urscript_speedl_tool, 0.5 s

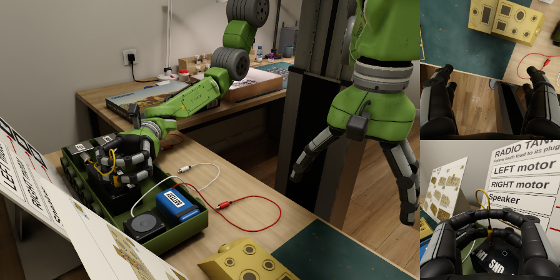R -183 304 451, -22 1 -98, -98 3 22, 0, tips 18 -6 130, 18 4 130, -18 10 128, -18 -11 129. L 203 252 340, 0 100 0, -78 0 62, 126, tips 18 74 147, 18 -74 147, -18 -74 147, -18 74 147. Base. Camera 420, 0 46 89, 100 0 0

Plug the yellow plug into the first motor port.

speedl(in_tool([-0.038, -0.001, -0.005, 0.00, 0.00, 0.00]), a=5) # right
rq_move(254) # right
set_thumb([0.000, 0.000, 0.000]) # right
set_index([0.000, 0.000, 0.000]) # right
set_middle([0.000, 0.000, 0.000]) # right
set_ring([0.000, 0.000, 0.000]) # right
speedl(in_tool([-0.001, 0.000, 0.000, 0.00, 0.00, 0.00]), a=5) # left
rq_move(0) # left
set_thumb([0.000, 0.000, 0.000]) # left
set_index([0.000, 0.000, 0.000]) # left
set_middle([0.000, 0.000, 0.000]) # left
set_ring([0.000, 0.000, 0.000]) # left
set_base([0.000, 0.000, 0.000])
